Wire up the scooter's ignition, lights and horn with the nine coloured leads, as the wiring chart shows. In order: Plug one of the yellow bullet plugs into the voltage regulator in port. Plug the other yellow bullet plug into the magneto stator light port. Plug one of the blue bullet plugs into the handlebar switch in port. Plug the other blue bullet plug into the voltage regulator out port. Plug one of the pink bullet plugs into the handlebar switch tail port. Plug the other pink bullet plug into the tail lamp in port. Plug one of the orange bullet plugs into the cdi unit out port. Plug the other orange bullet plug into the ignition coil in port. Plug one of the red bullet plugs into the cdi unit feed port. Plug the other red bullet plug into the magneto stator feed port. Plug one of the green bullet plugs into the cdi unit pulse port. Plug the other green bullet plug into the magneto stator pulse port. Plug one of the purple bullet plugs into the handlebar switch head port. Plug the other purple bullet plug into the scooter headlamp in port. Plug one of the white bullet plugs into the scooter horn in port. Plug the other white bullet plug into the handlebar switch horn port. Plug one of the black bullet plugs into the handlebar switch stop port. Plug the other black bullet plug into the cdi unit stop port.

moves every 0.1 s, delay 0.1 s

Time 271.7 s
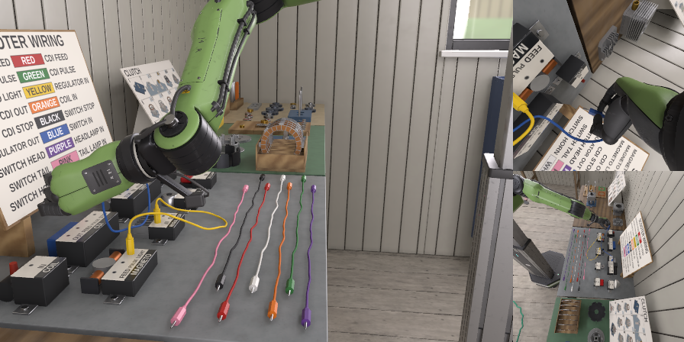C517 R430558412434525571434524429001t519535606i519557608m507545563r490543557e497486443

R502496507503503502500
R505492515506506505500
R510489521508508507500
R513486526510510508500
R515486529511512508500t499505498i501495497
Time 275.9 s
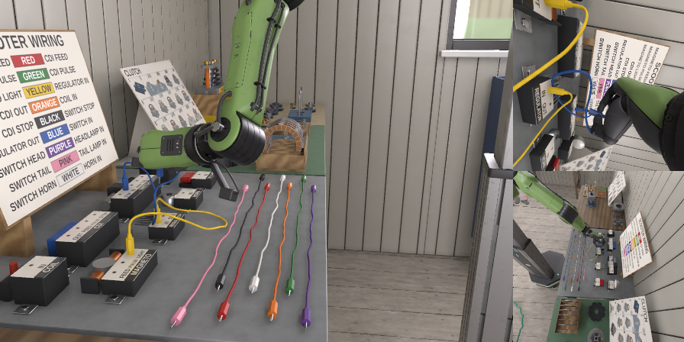C517 R454561461475541587403487478001t518535606i519557608m507545564r490543557e508481460

hold
R502492503502500502500
R502485506505499504500
R503478508507499506500
R505475511508501508500
R510478517508505509500t500505498
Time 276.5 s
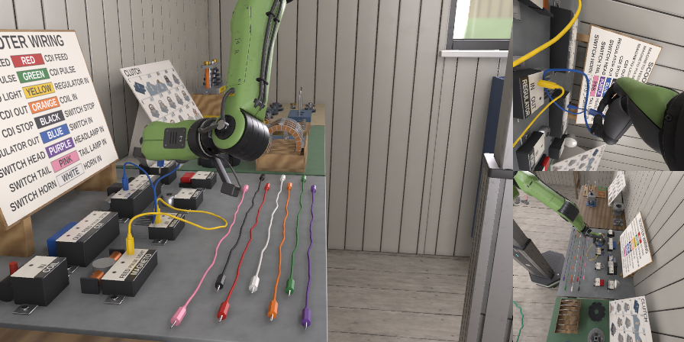C517 R455555463471534589404483476001t518535606i519557608m507545564r490543557e506477459

R514483522507508509500t500506497i501494497m500500499r500500499
R517487525506509508500t500505498i501495497
R517489525507509506500
R516490525508510505500
R516490525508510505500m500500501r500500501
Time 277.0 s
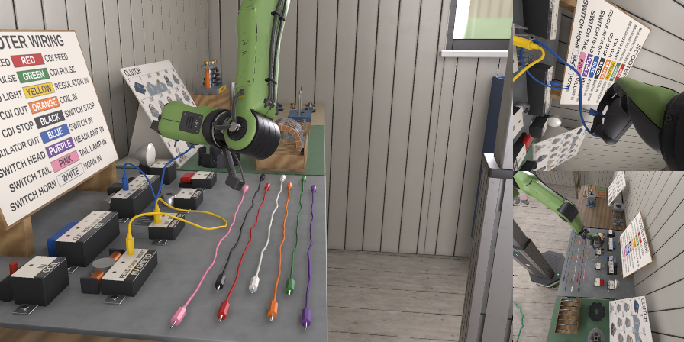C517 R462546475479519596405471485001t518535607i519557608m507545563r490543556e508477462

R516493527507509503500
R515497528506509501500
R515500529505509500500
R515501529505508500500
R514501527504507500500
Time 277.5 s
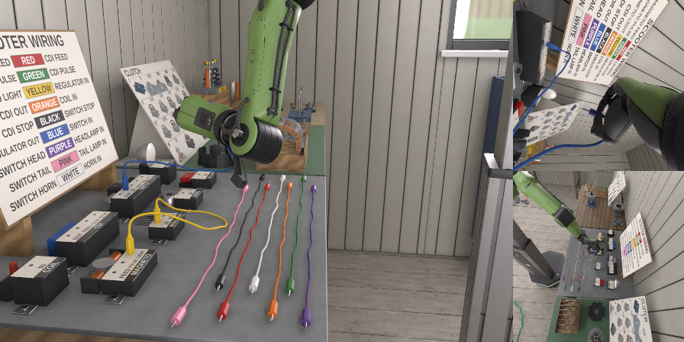C517 R471543489495506600405468497001t518535607i519557608m507545564r490543557e514480467

R513501523504507500500
R511501519503506500500
R509500514502504500500
R505500508501502500500
hold
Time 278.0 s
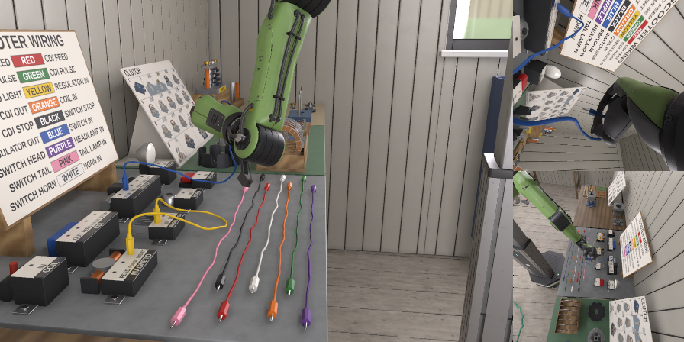C517 R478544501506499600406467506001t518535607i519557608m507545564r490543557e519483471

hold
hold
hold
hold
hold
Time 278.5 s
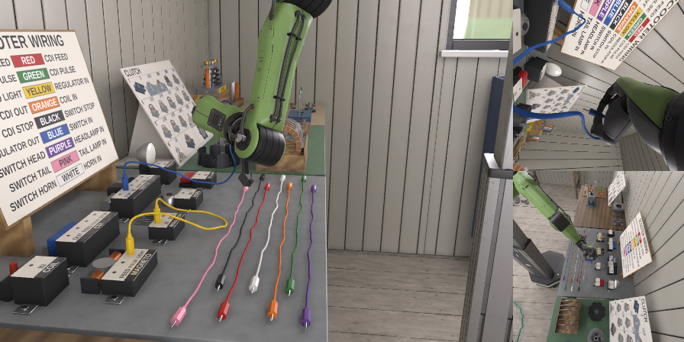C517 R478544502507499600406467506001t518535607i519557608m507545564r490543557e519483471

hold
B500500501
B500500511
B500500529
R500499498 B500500546
